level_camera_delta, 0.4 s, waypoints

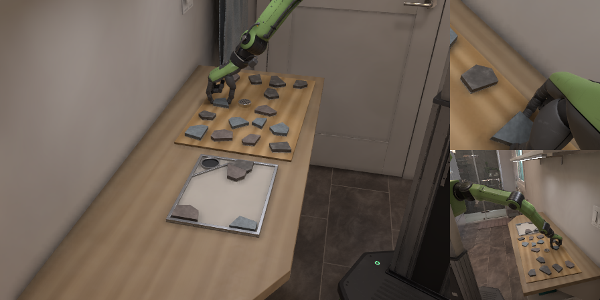R -11 709 1451, 0 100 0, -100 0 3, 24, tips 15 19 124, 16 74 125, 6 44 70, -10 40 62. Base. Camera 732, 0 53 85, 100 -1 0

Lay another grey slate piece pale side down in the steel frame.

R500497500500500500485t501518497i502483496m500500495r500501496 B500500500
